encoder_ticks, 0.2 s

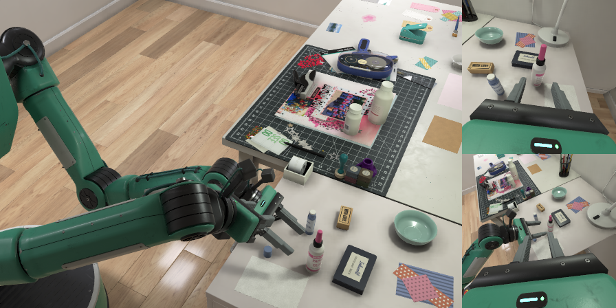R joints 89 1 -66 41 -80 64 -39, 824 110 259, 23 73 -64, 95 -31 0, 36. L joints 42 -12 12 80 -8 -59 168, 860 229 74, 86 0 -50, -1 -100 -1, 54. Torso joints 495. Camera 1062 -438 946, -35 65 -67, 88 48 1
3064,2065,1301,2514,1141,2777,1610,36,2523,1914,2185,2953,1955,1373,3961,54,495

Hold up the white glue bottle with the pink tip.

3064,2064,1301,2512,1141,2777,1609,36,2533,1916,2189,2925,1947,1391,3968,54,495
